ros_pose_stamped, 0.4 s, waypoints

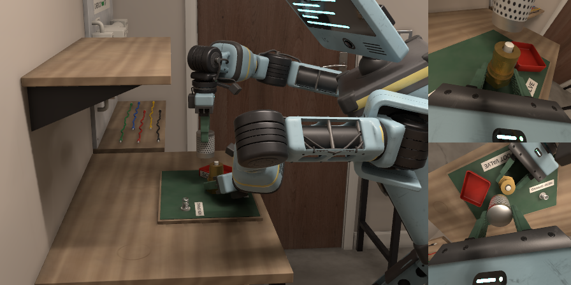R 558 6 1015, 0 0 -100, -16 99 0, 49. L 521 32 884, 68 -63 -38, -68 -73 0, 49. Base. Camera 248 1393 1423, 19 -94 -29, -98 -20 0
right_pose: {position: {x: 0.5579, y: 0.0059, z: 1.0145}, orientation: {x: 0.080, y: -0.997, z: -0.002, w: 0.001}}
right_gripper: {position: 0.0489}
left_pose: {position: {x: 0.5211, y: 0.0318, z: 0.8841}, orientation: {x: 0.772, y: -0.305, z: 0.520, w: 0.203}}
left_gripper: {position: 0.0492}
base: {forward: 0.0000, left: 0.0000, turn_left: 0.000}

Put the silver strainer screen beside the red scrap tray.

right_pose: {position: {x: 0.5889, y: -0.0152, z: 0.9581}, orientation: {x: -0.076, y: -0.997, z: -0.002, w: 0.001}}
right_gripper: {position: 0.0390}
left_pose: {position: {x: 0.5207, y: 0.0318, z: 0.8842}, orientation: {x: 0.771, y: -0.305, z: 0.520, w: 0.203}}
left_gripper: {position: 0.0395}
base: {forward: -0.0001, left: -0.0002, turn_left: 0.000}
